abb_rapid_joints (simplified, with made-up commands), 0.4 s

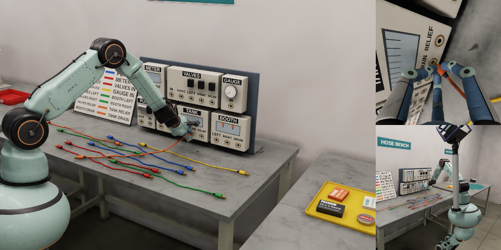R joints 20 42 95 -56 -24 -124, 671 -175 67, 77 5 -63, -63 23 -74, 9, tips 0 -11 146, 16 5 147, -9 2 144. Torso joints 256. Base. Camera -787 -1092 748, 79 50 -35, 53 -85 1
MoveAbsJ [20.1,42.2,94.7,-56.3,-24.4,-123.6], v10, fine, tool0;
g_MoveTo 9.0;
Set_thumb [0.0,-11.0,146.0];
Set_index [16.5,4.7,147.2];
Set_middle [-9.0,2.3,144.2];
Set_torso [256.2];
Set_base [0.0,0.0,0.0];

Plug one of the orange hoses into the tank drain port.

MoveAbsJ [19.2,43.3,93.5,-50.6,-25.1,-128.1], v60, fine, tool0;
g_MoveTo 0.0;
Set_thumb [0.0,-9.4,145.5];
Set_index [1.9,0.8,140.6];
Set_middle [7.4,0.0,134.8];
Set_base [-0.2,-0.2,0.0];
